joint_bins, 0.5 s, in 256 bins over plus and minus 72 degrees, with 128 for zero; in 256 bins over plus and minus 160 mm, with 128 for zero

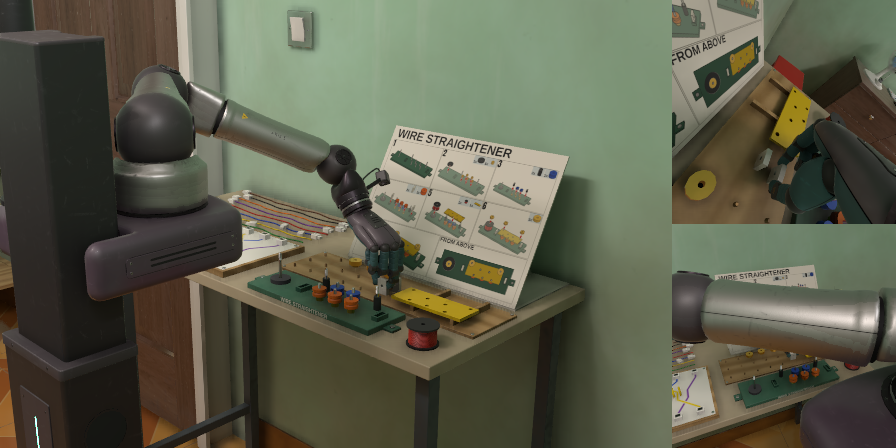R joints -55 90 -66 91 50 50 77, 537 -12 28, 0 -1 -100, 0 -100 1, 9, tips 15 29 124, 15 61 125, 6 44 73, -10 40 65, -21 39 58. Torso joints 766. Base. Camera -634 -1068 632, 67 68 -30, 71 -70 0

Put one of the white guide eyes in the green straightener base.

119 116 130 144 128 112 107 0 128 130 128 128 127 128 128 128 125 128 128 124 128 128 126 128 128 128 128
